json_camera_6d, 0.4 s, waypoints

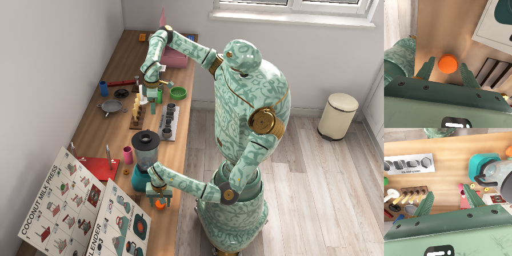R -182 -101 1587, -3 75 66, 10 66 -75, 72. L -141 335 1506, -3 74 67, -100 -2 -2, 62. Base. Camera 1285, 4 -75 -66
{"right": {"position": [-0.182, -0.101, 1.587], "rotation": [0.995, -0.038, 0.095, 0.096, 0.659, -0.746], "gripper": 0.072}, "left": {"position": [-0.141, 0.335, 1.506], "rotation": [0.005, 0.671, -0.742, -1.000, -0.018, -0.024], "gripper": 0.062}, "base": [0.000, 0.000, 0.000]}

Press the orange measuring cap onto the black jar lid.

{"right": {"position": [-0.182, -0.101, 1.587], "rotation": [0.995, -0.038, 0.095, 0.096, 0.659, -0.746], "gripper": 0.072}, "left": {"position": [-0.141, 0.334, 1.505], "rotation": [0.005, 0.671, -0.742, -1.000, -0.018, -0.024], "gripper": 0.035}, "base": [0.000, 0.000, 0.000]}
